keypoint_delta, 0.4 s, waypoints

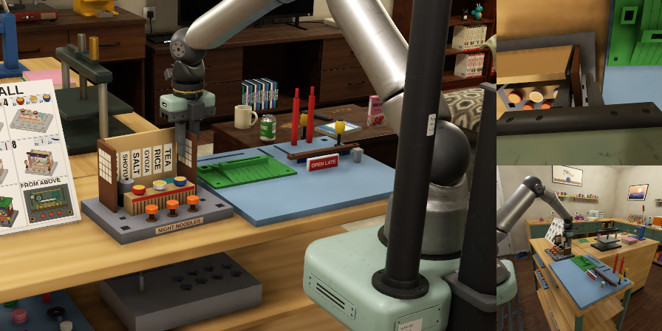R -111 582 1644, 0 100 0, 82 0 57, 19. Base. Camera 701, 1 35 94, 100 -4 0

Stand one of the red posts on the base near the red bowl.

R501490498498500504498500504 B500500500
